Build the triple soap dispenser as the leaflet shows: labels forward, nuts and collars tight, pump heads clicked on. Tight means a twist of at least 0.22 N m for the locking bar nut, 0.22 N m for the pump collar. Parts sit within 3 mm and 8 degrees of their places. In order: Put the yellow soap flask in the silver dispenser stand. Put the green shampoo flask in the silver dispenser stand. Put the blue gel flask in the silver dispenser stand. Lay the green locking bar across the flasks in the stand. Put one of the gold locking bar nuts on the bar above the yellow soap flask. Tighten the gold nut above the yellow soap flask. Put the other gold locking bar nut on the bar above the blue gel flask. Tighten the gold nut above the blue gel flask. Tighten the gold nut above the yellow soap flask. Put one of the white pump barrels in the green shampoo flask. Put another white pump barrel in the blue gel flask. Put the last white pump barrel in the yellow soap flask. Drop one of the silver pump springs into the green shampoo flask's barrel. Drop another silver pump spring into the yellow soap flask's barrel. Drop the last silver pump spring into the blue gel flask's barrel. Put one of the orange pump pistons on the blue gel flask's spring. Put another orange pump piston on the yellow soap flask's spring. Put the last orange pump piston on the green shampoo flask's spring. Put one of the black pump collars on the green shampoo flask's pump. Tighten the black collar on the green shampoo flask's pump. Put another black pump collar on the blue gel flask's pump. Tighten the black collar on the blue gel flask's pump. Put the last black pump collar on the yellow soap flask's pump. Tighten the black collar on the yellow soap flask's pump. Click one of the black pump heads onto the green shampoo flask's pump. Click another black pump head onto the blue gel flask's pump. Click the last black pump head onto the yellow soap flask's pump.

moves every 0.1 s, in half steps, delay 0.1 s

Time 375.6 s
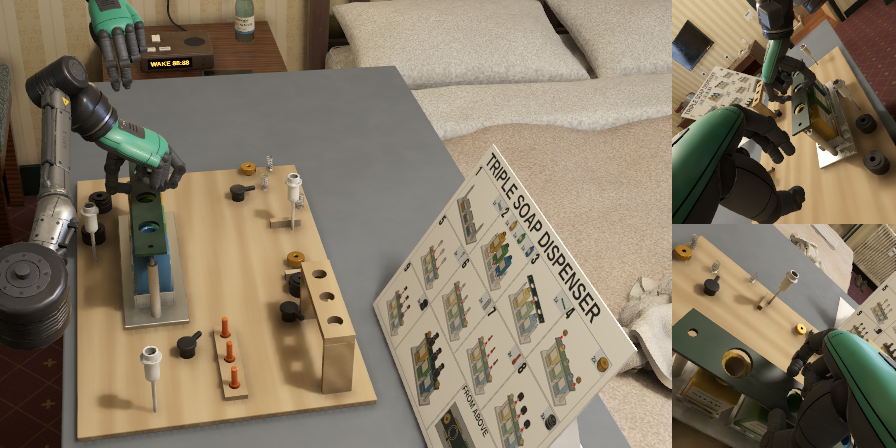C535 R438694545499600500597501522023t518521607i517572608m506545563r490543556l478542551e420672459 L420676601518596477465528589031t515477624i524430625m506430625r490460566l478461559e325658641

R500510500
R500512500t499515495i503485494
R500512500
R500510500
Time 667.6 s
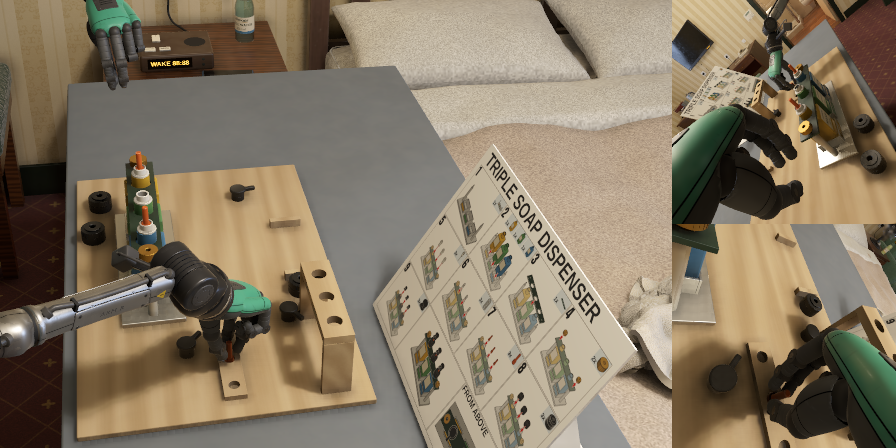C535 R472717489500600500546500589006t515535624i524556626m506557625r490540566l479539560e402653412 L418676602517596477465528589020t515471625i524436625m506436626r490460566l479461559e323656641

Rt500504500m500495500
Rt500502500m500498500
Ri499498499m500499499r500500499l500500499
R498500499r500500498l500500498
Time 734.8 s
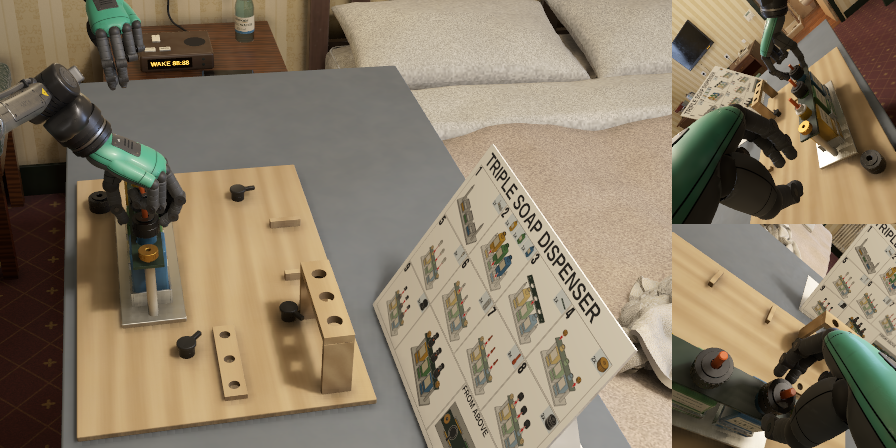C535 R441689524500600500598500522039t515519624i524573625m506574626r490540566l479539560e404621436 L418676602518596477465528589020t515471625i524436625m506436626r490460566l479461559e323656641

R500500496502404501500
R502500496502408501500
R503500499502410501500e516566474
R503500499502410501500e528582490
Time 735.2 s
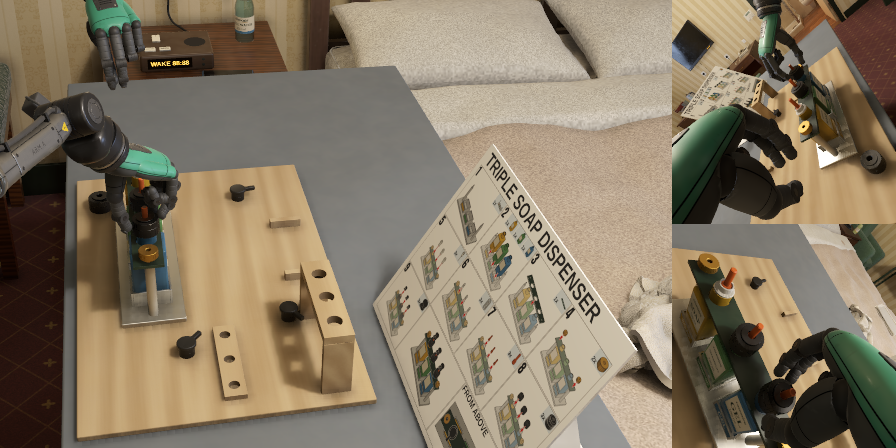C535 R441689523500600499559500581039t515519624i524573625m506574626r490540566l479539560e403632423 L418676602518596477465528589020t515471625i524436625m506436626r490460566l479461559e323656641

R504502497501408503500
R503502495501402503500
R501502498501396503500
R500502500501394503500e541528573
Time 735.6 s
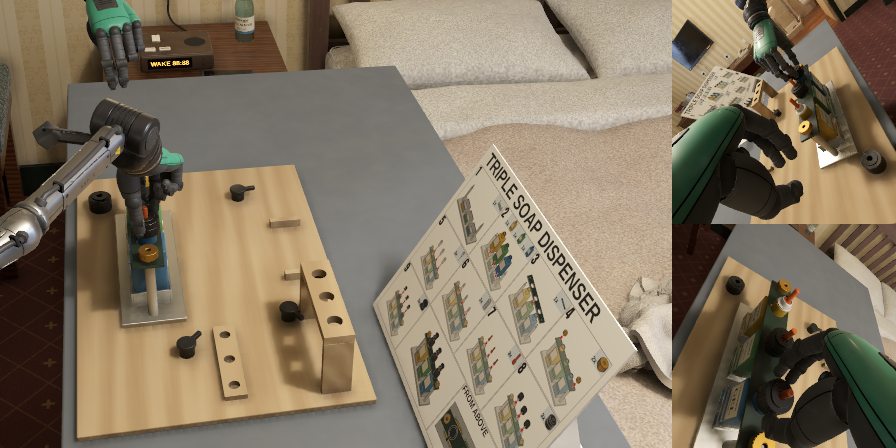C535 R441689523501600500495501600039t515519624i524573625m506574626r490540566l479539560e409646424 L418676602518596477465528589020t515471625i524436625m506436626r490460566l479461559e323656641

R502502501500396504500
R502502501499396502500
R499502502499408502500e524506589
R497504501499428502500t500501500i500499500m500498500
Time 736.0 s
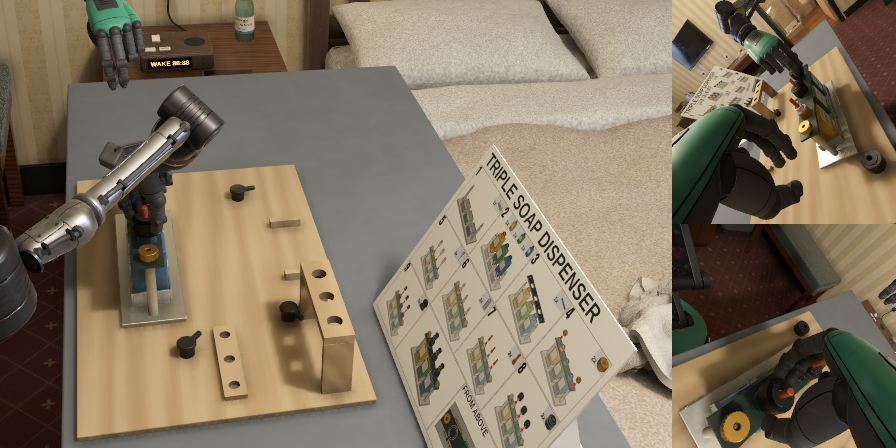C535 R442689523501600501427500569039t515519624i524573625m506574626r490540566l479539560e417652440 L418676602517596477465528589020t515471625i524436625m506436626r490460566l479461559e323656641

R498504499497456501500t500505500i500495500m500494500e508490549
R500502500497482501500t500505500
Rt500505500i500495500m500494500
Rt500505500i500495500m500499500
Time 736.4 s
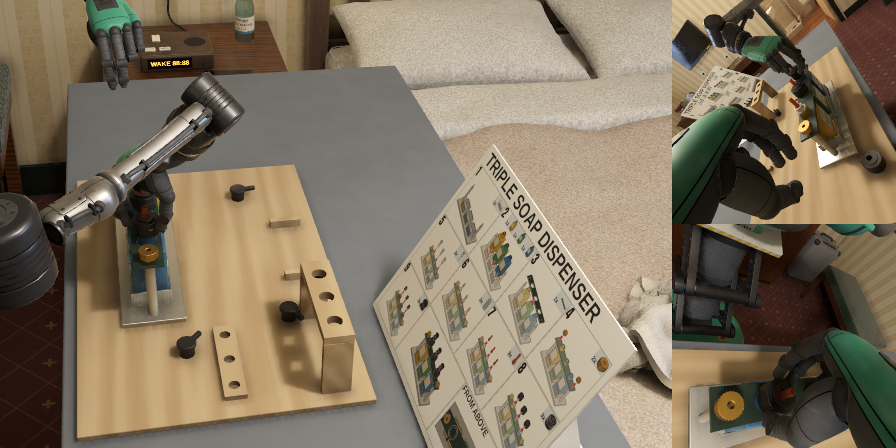C535 R442690523500600500408500539032t515523624i524569625m506570626r490540566l479539560e419651450 L418676602518596477465528589020t515471625i524436625m506436626r490460566l479461559e323656641

Rt500499500i500495500
Rt500504499i500498500m500496499
Rt501510498i499497499m500493498r500500498l500500498
Rt501511498r500500497l501500497
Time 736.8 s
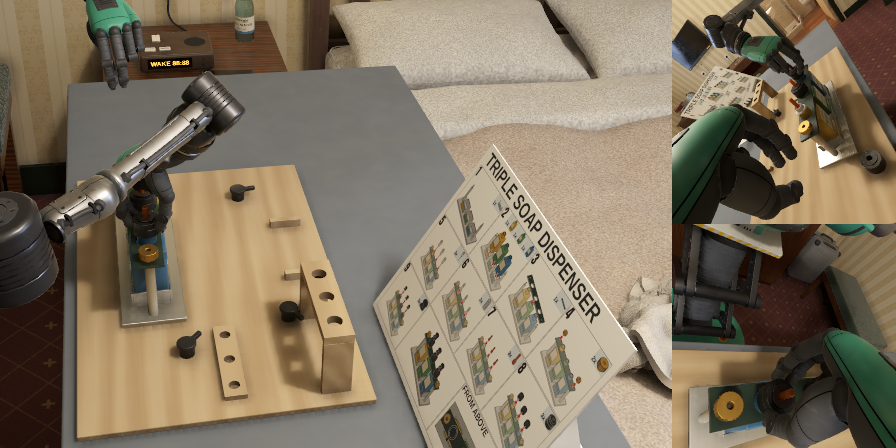C535 R442690523500600500408500539029t515523625i524567626m506568626r490540566l479539559e419651451 L418676602518596477465528589020t515471625i524436625m506436626r490460566l479461559e323656641

R499500497500516500500t501512497i499496498r500500497
R498500499500540500500m500494498r500500497l501501497
R498500499500568500500i499495499r500500497e486494435
R498500499500590500500t501512497m500493497r500500497l500500498
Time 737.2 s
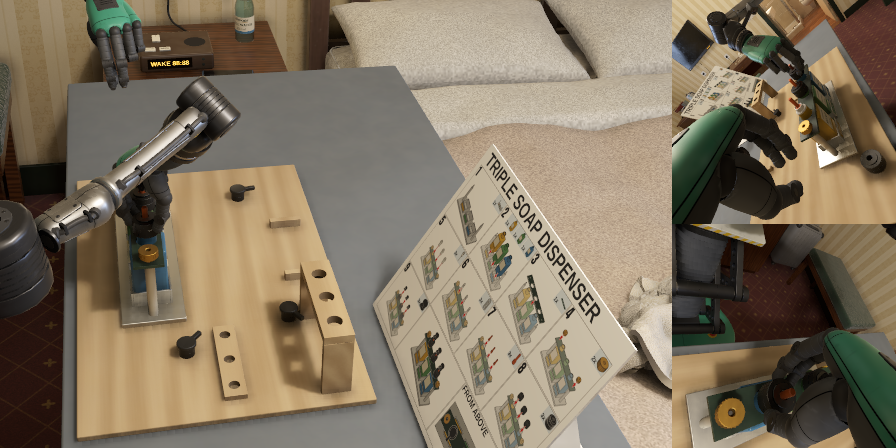C535 R442690523500600500417500556028t515525624i524567625m506568626r490540562l479540556e419651447 L418676602517596477465528589020t515471625i524436625m506436626r490460566l479461559e323656641

R498500499500602500500t502514497i499494499m499492497r500500497l500500498e467488407
R498500499500604500500t502515496i499493498m499491497l500501498
R498500499503604499500r500501497l500501498e459468427
R500500500503604499500l500501498
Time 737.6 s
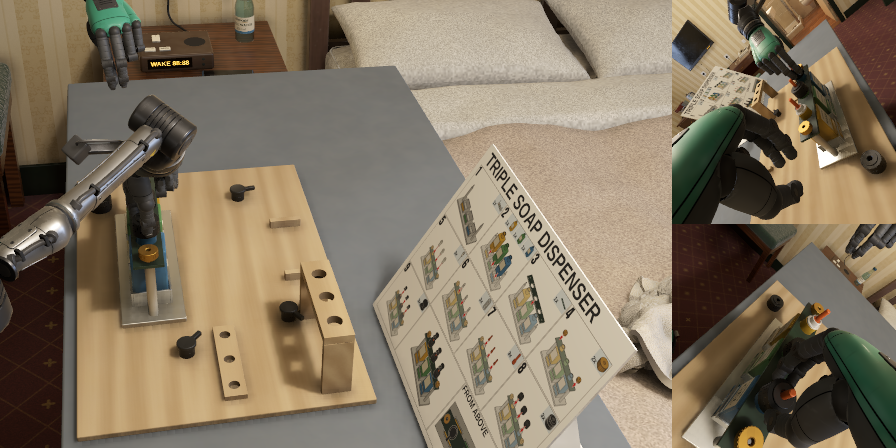C535 R441690523500600499475501597027t515525624i524566625m506568625r490540559l479540553e413648430 L418676602518596477465528589020t515471625i524436625m506436626r490460566l479461559e323656641

R497500501501602498500
R497500501500596500500r500501499l500501499
R499500502500592500500e481448502
R499502502500594500500
